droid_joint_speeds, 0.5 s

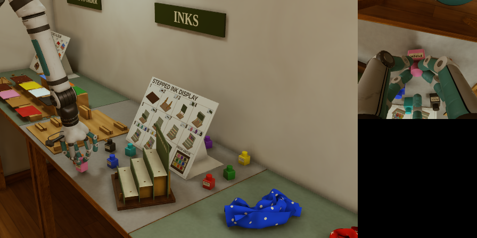R joints 37 35 131 46 11 -132, 396 -215 924, 17 4 -99, 63 76 14, 54, tips 0 -25 147, 15 -6 146, 10 12 148, -38 53 146, -16 -5 148. Torso joints 823. Base. Camera -53 -1477 1617, 53 75 -38, 82 -57 0

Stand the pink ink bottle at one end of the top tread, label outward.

[-0.01, -0.15, 0.03, -0.34, 0.09, 0.36, 0.75, 0.000, 0.000, 0.000, 0.000, 0.000, 0.000, 0.000, 0.000, 0.000, 0.000, 0.000, 0.000, 0.000, 0.000, 0.000, 0.000, 0.000, 0.000, 0.000]
